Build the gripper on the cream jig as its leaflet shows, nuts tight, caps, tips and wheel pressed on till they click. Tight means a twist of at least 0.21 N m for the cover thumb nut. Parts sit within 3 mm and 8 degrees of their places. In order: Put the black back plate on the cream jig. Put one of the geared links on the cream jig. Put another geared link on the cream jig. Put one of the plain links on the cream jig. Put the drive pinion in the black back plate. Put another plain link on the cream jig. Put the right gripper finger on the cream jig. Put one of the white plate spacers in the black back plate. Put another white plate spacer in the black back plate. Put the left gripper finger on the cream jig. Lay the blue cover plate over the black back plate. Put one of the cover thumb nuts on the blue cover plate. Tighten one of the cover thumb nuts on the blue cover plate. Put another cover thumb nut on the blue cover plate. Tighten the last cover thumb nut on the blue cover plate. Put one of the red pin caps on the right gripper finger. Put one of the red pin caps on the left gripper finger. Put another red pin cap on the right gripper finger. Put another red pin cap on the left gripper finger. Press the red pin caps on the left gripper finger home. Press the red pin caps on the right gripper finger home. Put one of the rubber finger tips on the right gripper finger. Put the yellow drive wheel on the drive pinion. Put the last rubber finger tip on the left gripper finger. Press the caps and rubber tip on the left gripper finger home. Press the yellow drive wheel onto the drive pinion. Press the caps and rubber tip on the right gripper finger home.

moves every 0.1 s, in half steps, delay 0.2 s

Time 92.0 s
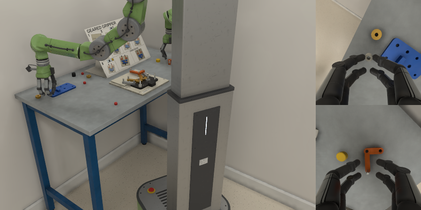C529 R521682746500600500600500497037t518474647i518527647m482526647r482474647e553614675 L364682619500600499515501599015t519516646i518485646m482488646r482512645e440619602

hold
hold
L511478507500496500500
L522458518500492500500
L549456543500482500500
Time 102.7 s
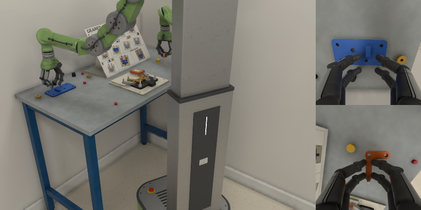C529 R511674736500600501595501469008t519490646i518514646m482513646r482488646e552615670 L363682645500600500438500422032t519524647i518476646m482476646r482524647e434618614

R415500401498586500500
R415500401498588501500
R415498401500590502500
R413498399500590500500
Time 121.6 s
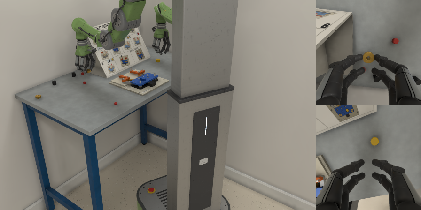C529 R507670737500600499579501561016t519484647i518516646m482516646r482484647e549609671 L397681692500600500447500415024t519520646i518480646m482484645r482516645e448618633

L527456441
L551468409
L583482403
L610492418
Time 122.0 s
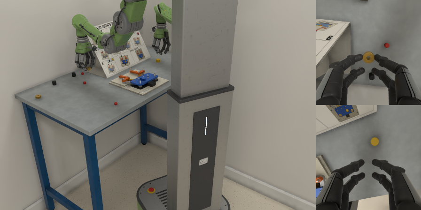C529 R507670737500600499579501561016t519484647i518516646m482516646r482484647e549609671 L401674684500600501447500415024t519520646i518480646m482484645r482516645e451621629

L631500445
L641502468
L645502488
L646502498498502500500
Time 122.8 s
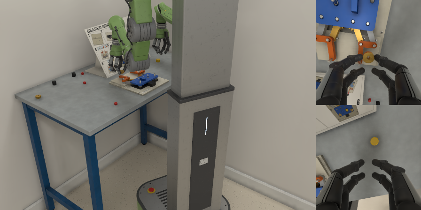C529 R508670737500600499579501561016t519484647i518516646m482516646r482484647e549609671 L452673669498600500446499416024t519520646i518480646m482484645r482516645e479633601

L639502519
L629502519
L603504515
L571506511
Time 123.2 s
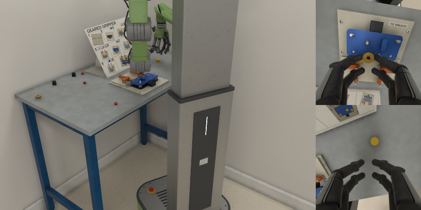C529 R508670737500600499579501561016t519484647i518516646m482516646r482484647e549609671 L481673673498600500446499416024t519520646i518480646m482484645r482516645e482634599

L538504505
hold
hold
hold
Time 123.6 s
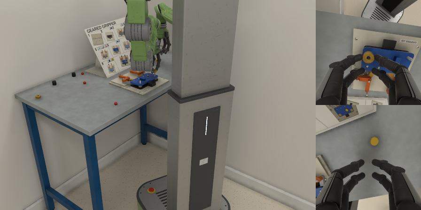C529 R508670737500600499579501561016t519484647i518516646m482516646r482484647e549609671 L493674675499600500447499415024t519520646i518480646m482484645r482516645e484634602

hold
L500500498
hold
L499500498
hold
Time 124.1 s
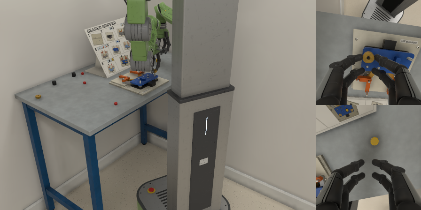C529 R508670737500600499579501561016t519484647i518516646m482516646r482484647e549609671 L493675675499600500446500416024t519520646i518480646m482484645r482516645e484634602

L500500498
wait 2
L502500499
L504502501500498498500
L502506500
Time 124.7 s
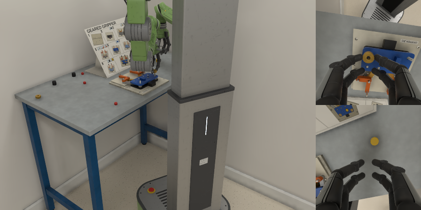C529 R508670737500600499579501561016t519484647i518516646m482516646r482484647e549609671 L493675675499600500446500416024t519520646i518480646m482484645r482516645e483635602

L500508498
L501508496
L500508498
L500510498
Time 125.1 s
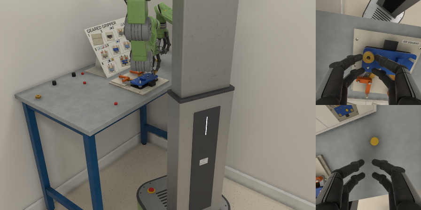C529 R508670737500600499579501561016t519484647i518516646m482516646r482484647e549609671 L494676676500600500447500415024t519520646i518480646m482484645r482516645e483635602

L500512498
L500508498
hold
L500500498
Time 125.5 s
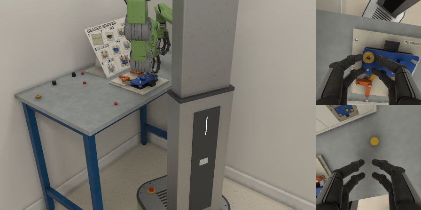C529 R508670737500600499579501561016t519484647i518516646m482516646r482484647e549609671 L494678675500600500447500415024t519520646i518480646m482484645r482516645e483635601

hold
L502500499500506500500t500494498i500508498m500504499r500496499
L505496503500538500500t500485494i500520492m500516493r500484493
L509494506500574500500t500476489i500533483m500528485r500473485
L512494509502600500500t500472486i500537479m500528483r500473483
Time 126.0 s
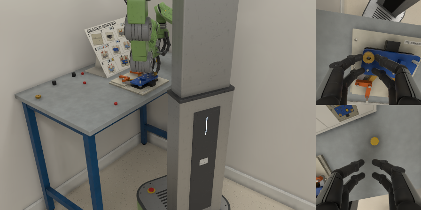C529 R508670737500600499579501561016t519484647i518516646m482516646r482484647e549609671 L494679675500600500446500416024t519520646i518480646m482485645r482515645e483635601

L515494508502610500500t499472486i500539478m500523486r500477486
L517494504502614500500t499472486r500477487
L518496502500614500500m500522487e504500509
L518494500500614500500e504500507
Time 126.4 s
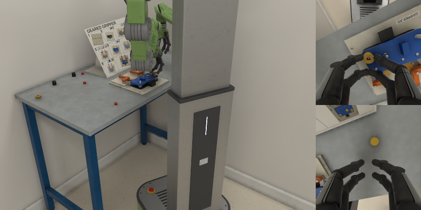C529 R508670737500600499579501561016t519484647i518516646m482516646r482484647e549609671 L496679677500600500407500464020t519518646i518482646m482495640r482505641e484634603

L517494496500614500500e503500505
L516496494500612500500
L517496490500614500500
L513494487500614500500
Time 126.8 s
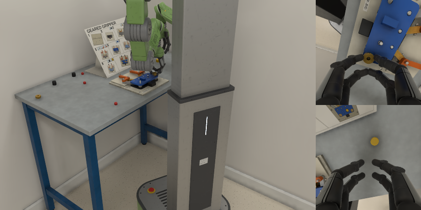C529 R507670737500600500579501561016t519484647i518516646m482516646r482484647e549609671 L499679677500600500410500544020t518518646i518482646m482495641r482505641e484634603

L512496484500614500500
L508496483500612500500
L505494481500614500500
L500496482500614500500
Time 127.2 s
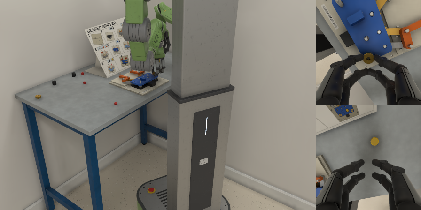C529 R507670737500600499579501561016t519484647i518516646m482516646r482484647e549609671 L501679674500600500469500595020t518518646i518482646m482495641r482505641e484634601

L498496481500614500500
L494494482502614500500
L491496486500614500500
L489496487500614500500
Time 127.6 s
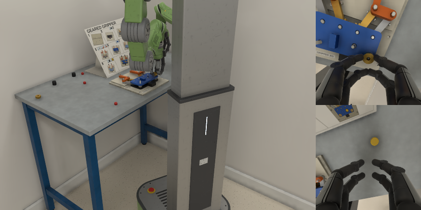C529 R508670737500600499579501561016t519484647i518516646m482516646r482484647e549609671 L501679671500600500548500588020t518518646i518482646m482495641r482505641e483632598

L486496488500612500500
L485496492502608500500
L487496495502594500500
L491496496500560500500
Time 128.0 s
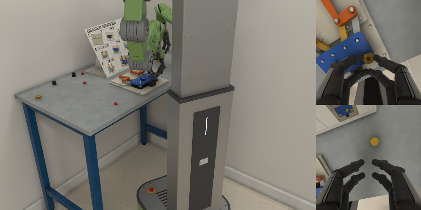C529 R508670737500600499579501561016t519484647i518516646m482516646r482484647e549609671 L499679669500600500597500526020t518518646i518482646m482495641r482505641e483630595

hold
hold
hold
L501494496t500485494i500521491m500512494r500488494
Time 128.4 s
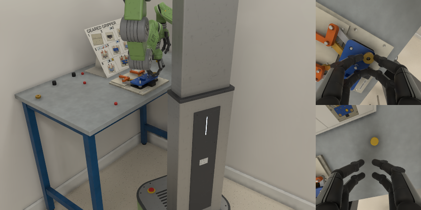C529 R508670737500600499579501561016t519484647i518516646m482516646r482484647e549609671 L497679669500600500598500480020t518518646i518482646m482495641r482505641e482629594

Lt500501500i500501500m500501500r500499500
Li500499500m500499500r500501500
Lt500501500i500499500m500499500r500501500
Lt500501499i500499499m500499499r500501499
Lt500502500i500499500m500498500r500502500
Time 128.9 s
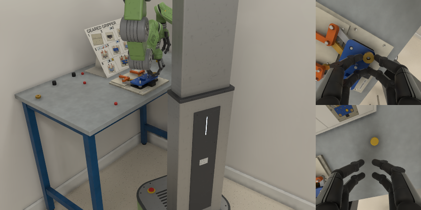C529 R508670737500600499579501561016t519484647i518516646m482516646r482484647e549609671 L497678669500600500598500481025t518520646i518480647m482493642r482507642e482629594

L500498498t500509500i500492500m500486503r500514503
L500494498t500511501i500489500m500480504r500520504
L500484498t500507501i500492500m500482504r500519504
L497476497t500503500m500488502r500512502e501500504
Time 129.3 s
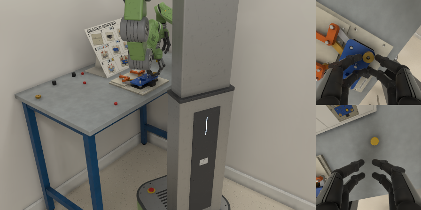C529 R508670737500600499579501561016t519484647i518516646m482516646r482484647e549609671 L497678669500600500598500481031t518524646i518477647m482489642r482511643e482629594

L477480501500494500500r500506501e501500504
R501498494 L453490505500482500500m500497500r500503500e499500504
R497498477500496500500 L420498509500462500500m500498500e499500506
R493502451500492500500 L393502509500444502500e498502510
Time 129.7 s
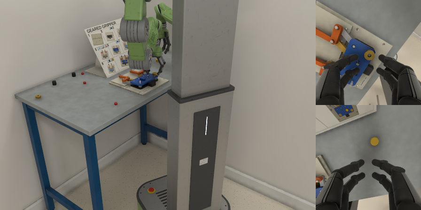C529 R508670737500600499579501561016t519484647i518516646m482516646r482484647e549610671 L495674669500600500598500482046t518531647i518469647m482471646r482530646e482629594

R489504417500484500500 L373500504500430502500e494502515
R485504391500476500500 L367498499500422502500e491502519
R481506372500468500500 L362498491501416502500e487504521
R479506363500464500500 L364500484501414502500e482504524
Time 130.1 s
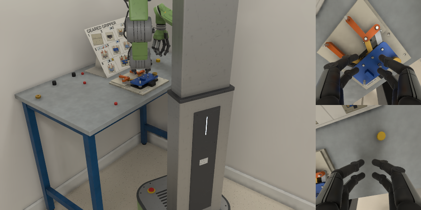C529 R506671728499600500576501566016t519484647i518516646m482516646r482484647e551611665 L475675671501600500598499518047t518532646i518469647m482469646r482531646e482629596

R480506359500462500500 L365500478500410502500e477502527
R481506364498462500500e524502461 L367500472500408502500e471502528
R482508370498464500500e536496451 L366498466499408504500
R484510379498468500500e536500461 L368498460499408504500e478498513
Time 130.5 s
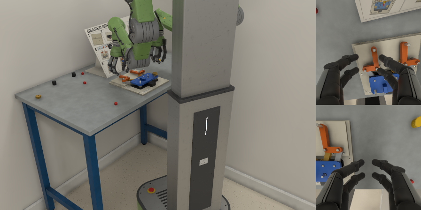C529 R502672701499600501558500582016t519484647i518516646m482516646r482484647e559615648 L447675669501600501570499571047t518532646i518469647m482469646r482531646e478630601

R488514405498476500500 L372498453498406501500
R493516437498486501500 L373498447498404501500
R497512468498494501500 L376500443500406502500
R498502489 L377500439499406504500
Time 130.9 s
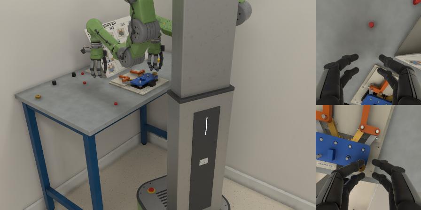C529 R498674677500600501538499593016t519484647i518516646m482516646r482484647e566615640 L419675661501600501512499599047t518532646i518469647m482469646r482531646e470629606

R501500496 L380498436500406502500
L381498430498406501500
L384498427498408501500
L384498425499412504500
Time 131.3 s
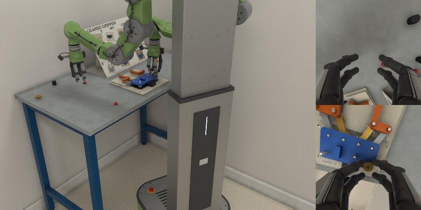C529 R497675673500600500535500594016t519484647i518516646m482516646r482484647e567616639 L394675650501600501448500585047t518532646i518469647m482469646r482531646e457627609

L387498423499414504500
L389500422500416502500
L395508423500422502500
L408520430500432502500
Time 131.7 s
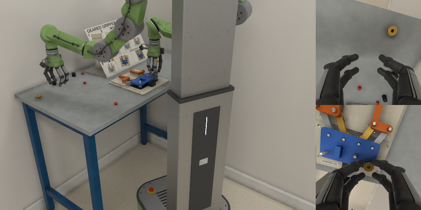C529 R497676673500600500535500594016t519484647i518516646m482516646r482484647e567616639 L369675635501600500407501538047t518532646i518469647m482469646r482531646e441622608

L438532452499448504500
L469536476499464504500
L492526492
hold
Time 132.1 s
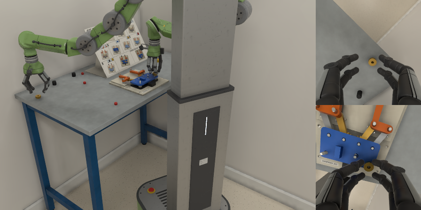C529 R497676673500600500535500594016t519484647i518516646m482516646r482484647e567616639 L350680621501600500400501491047t518532646i518469647m482469646r482531646e425613605

hold
hold
hold
L502498500500498500500
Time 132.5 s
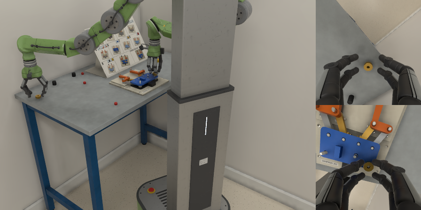C529 R497676673500600500535500594016t519484647i518516646m482516646r482484647e567616639 L349683620500600500401500483047t518532646i518469647m482469646r482531646e424612605

R500504500t500505500i500495500m500495500r500505500
R500514502
R501518502502498500500t500505500i500495500m500495500r500505500
R502514500t500505500i500495500m500495500r500505500
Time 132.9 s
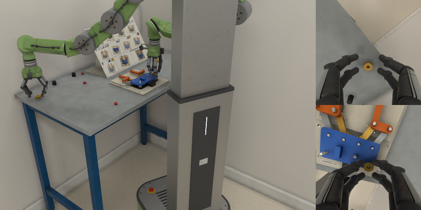C529 R497676673500600500535500594015t519485647i518515647m482515647r482485647e567616639 L349683620500600500402500482047t518532646i518469647m482469646r482531646e424612605

R502506499500500500500t500505500i500495500m500495500r500501500
Rt500505500i500495500m500495500
R500500500500522500500t500504500i500495500m500494500
R500500500500558500500t500505497i500492496m500491496r500510496
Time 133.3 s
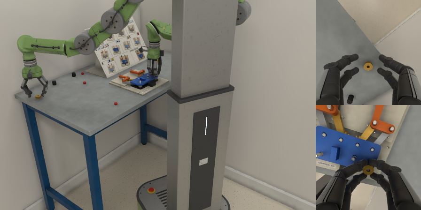C529 R497679673500600500535500594001t519492647i518509647m482510647r482489647e567617639 L349683620500600500402500482047t518532646i518469647m482469646r482531646e424612605

R502500499500590500500t500515491i500478487m500477486r500524487 L502498499
R502500499502610500500t500525484i500465476m500463475r500537477
R500498500502616500500t499527483i500464474m500463474r500536476
R500496500500618502500i500466476m500468478
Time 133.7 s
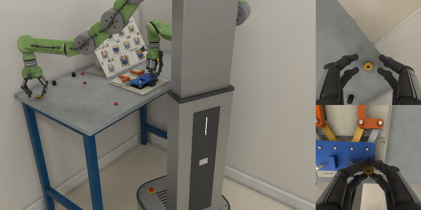C529 R497679673501600500565500576000t519494646i518506646m482507646r482493645e566618639 L349683620500600500402500482047t518532646i518469647m482469646r482531646e424612605

R500496500500618502500t499523485m500468477r500531478
R502496500500618500500
R502498500500618500500
R502498500502618500500
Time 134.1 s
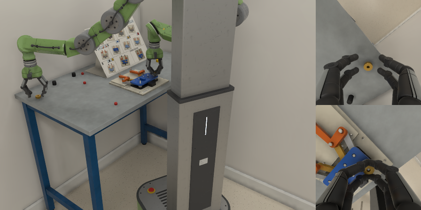C529 R497679673500600500600500502000t519498644i518504646m482503645r482498644e567621639 L349683620500600500402500482047t518532646i518469647m482469646r482531646e424612605

R502498499502618500500i500465474
R502498499500618500500
R502498499500618502500
R502498499500618502500
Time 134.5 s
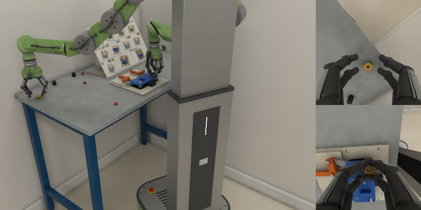C529 R497679673500600501568501427000t520499644i518505646m482503645r482498644e566624639 L349683620500600500402500482047t518532646i518469647m482469646r482531646e424612605

R500498498500616500500
R500498498498616500500
R500498498500618500500t498520487e496502501
R500498498500618502500m500466475
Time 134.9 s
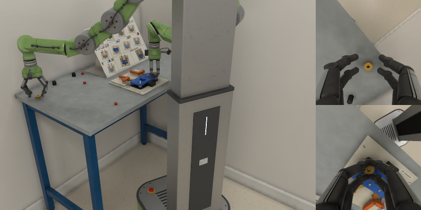C529 R497679673500600501492501400000t520500643i518505646m482504645r482498644e566627639 L349683620500600500402500482047t518532646i518469647m482469646r482531646e424612605

R500498498500618502500i500463473
R500498498500618502500
R500498498500618500500
R500498498500616500500i500462472
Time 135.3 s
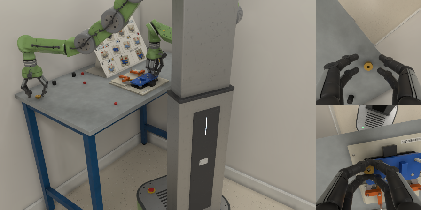C529 R497679673500600500420500439000t520500643i518507647m482503645r482497644e566628639 L349683620500600500402500482047t518532646i518469647m482469646r482531646e424612605

R499498498500618500500
R498498500500618500500
R498498500500614500500
R500498500501606502500
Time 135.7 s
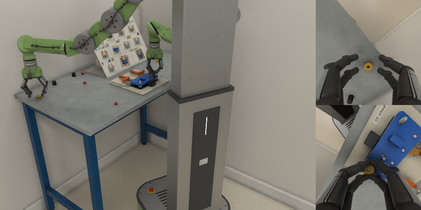C529 R497679673500600500402500519000t520500643i518507648m482504645r482497644e566630640 L349683620500600500402500482047t518532646i518469647m482469646r482531646e424612605

R500498500501580502500
R500498500500542500500
R500498500500512500500
hold
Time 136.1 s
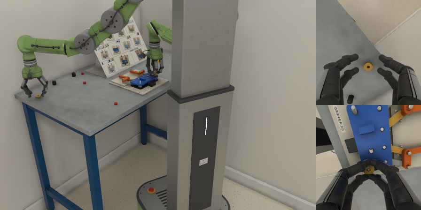C529 R497679673500600500439500579000t520500643i518508648m482503645r482497644e566632640 L349683620500600500402500482047t518532646i518469647m482469646r482531646e424612605

hold
Rt499517489i500465475m500470479r500528481
R498496500t499504496i500480487m500486490r500513492
Rt499489503i500501497m500506500r500494501
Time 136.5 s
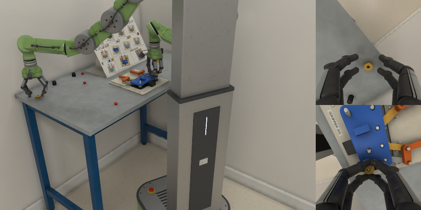C529 R497679673500600500444500583000t520500643i518508648m482503645r482497644e565632640 L349683620500600500402500482047t518532646i518469647m482469646r482531646e424612605

R500494500t499484504i500509499m500514502r500487503
R500484498t499484504i500512501m500516503r500486503
R500480498500492500500t499489502i500511501m500514502r500487502
R502482499500458500500t499497501i500504501m500505501r500493501
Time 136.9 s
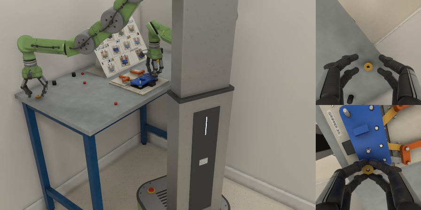C529 R497679673500600500444500583007t519488646i518511646m482510645r482489645e565632640 L349683620500600500402500482047t518532646i518469647m482469646r482531646e424612605

R504488499500418500500t499501500m500500501r500499500
R504494499500392500500i500499500m500498500r500502500
R502498500500382500500
R502500500500376498500r500502500
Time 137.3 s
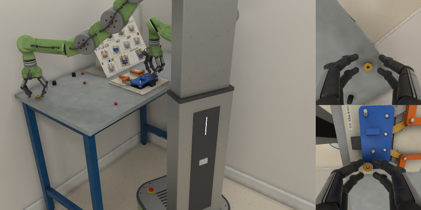C529 R497675673500600500417500555019t518483647i518518647m482518647r482481647e565631640 L349683620500600500402500482047t518532646i518469647m482469646r482531646e424612605

R502498499500376500500
R503500497500376500500
R502500499500376500500
R504500501500376500500
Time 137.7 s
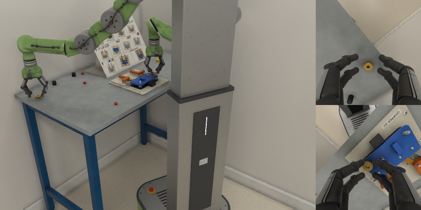C529 R497675673500600500404500472018t518483647i518517646m482517647r482483647e565629640 L349683620500600500402500482047t518532646i518469647m482469646r482531646e424612605

R504498501500378500500e500480500 Le498500500
R502498499500378500500
R502498499500376500500
R502500499500376500500
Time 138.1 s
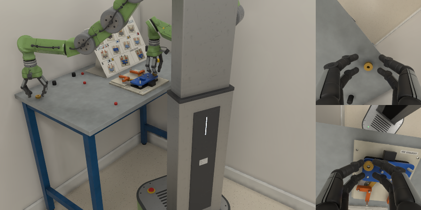C529 R497675673500600500461500408018t518483647i518517646m482517647r482483647e566626640 L349683620500600500402500482047t518532646i518469647m482469646r482531646e424612605

R502500499502376500500
R502498499500376500500
R502498500500378500500
R502498500500376500500
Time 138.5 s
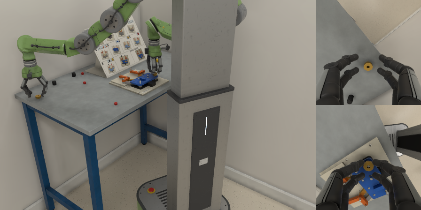C529 R497676673500600500546500411018t518483647i518517646m482517647r482484647e566623639 L349683620500600500402500482047t518532646i518469647m482469646r482531646e424612605

R502500499500376502500
R502500499500376500500
R504500499500376500500
R502498499500376500500
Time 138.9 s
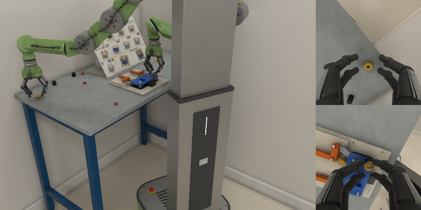C529 R497676673500600500598500480018t518483647i518517646m482517647r482484647e566620639 L349683620500600500402500482047t518532646i518469647m482469646r482531646e424612605

R504498499500378500500
R502498500500378500500
R502500499500378500500
R502498499500384502500e500478500 Le498500500
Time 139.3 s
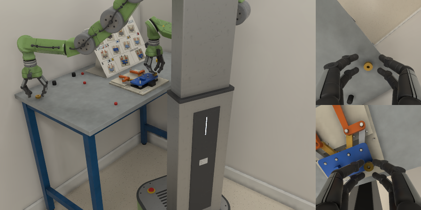C529 R497675673501600501578499562018t518483647i518517646m482517647r482484647e566617639 L349683620500600500402500482047t518532646i518469647m482469646r482531646e424612605

R504498499500396502500
R504498501500436500500
R502500500500476500500
R502500500500496500500
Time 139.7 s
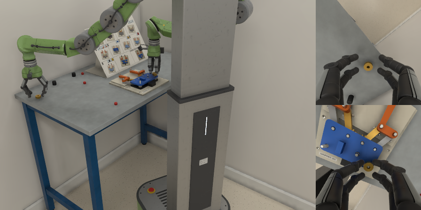C529 R497675673500600500512500599018t518483647i518517646m482517647r482484647e567613639 L349683620500600500402500482047t518532646i518469647m482469646r482531646e424612605

hold
R502498499
R502500499t500503500i500498500m500497500r500503500
R504510499t500505500i500495500m500495500r500505500
R504522499t500505500m500495500r500505500
